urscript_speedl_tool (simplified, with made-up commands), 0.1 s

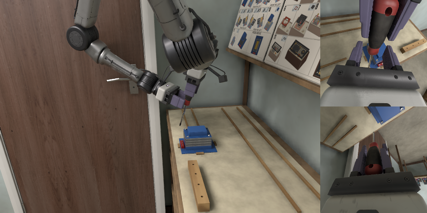R 104 274 901, -28 95 15, -40 3 -92, 33. L 78 318 914, 82 36 -44, -47 0 -88, 50. Base. Camera 489, -2 34 94, 100 5 0

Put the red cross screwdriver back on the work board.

right: speedl(in_tool([0.000, 0.000, 0.000, 0.00, 0.00, 0.00]), a=5)
right: rq_move(255)
left: speedl(in_tool([-0.001, 0.002, 0.024, 0.00, 0.00, 0.00]), a=5)
left: rq_move(119)
set_base([0.000, 0.000, 0.00])
